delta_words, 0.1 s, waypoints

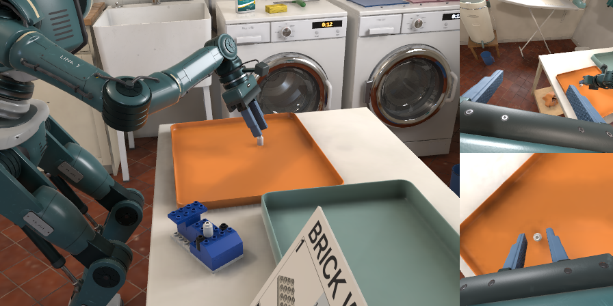R 50 462 1026, 41 90 -17, -37 -1 -93, 34. L -98 132 1437, 83 50 -26, -32 4 -95, 110. Base. Camera 510, -2 46 89, 100 5 0

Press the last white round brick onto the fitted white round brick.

R right 1 down 20 near 1 tipaway 0 L right 0 B500500500
